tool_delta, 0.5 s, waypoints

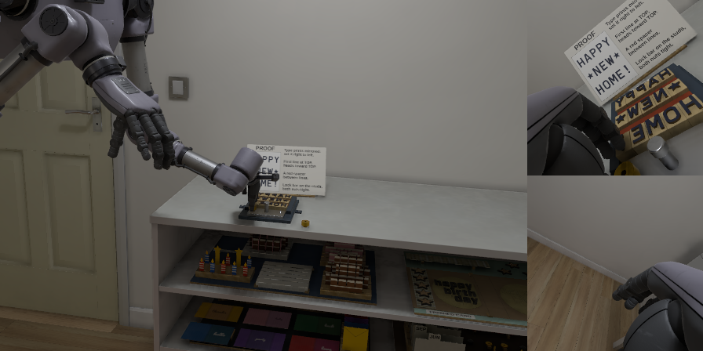R -204 213 893, 0 100 0, 90 0 -43, 96, tips 15 -12 123, 26 105 124, 5 106 125, -16 106 122, -40 102 103. L -15 513 1578, 1 97 26, -2 26 -97, 34, tips 13 -20 125, 22 -69 125, 5 -69 125, -11 -40 66, -27 -38 59. Base. Camera 558, 1 26 97, 100 -4 0

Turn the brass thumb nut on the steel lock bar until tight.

R500500500 L502510505480500500483t503485497i500505499m500506498r500500498l500500498 B500500500
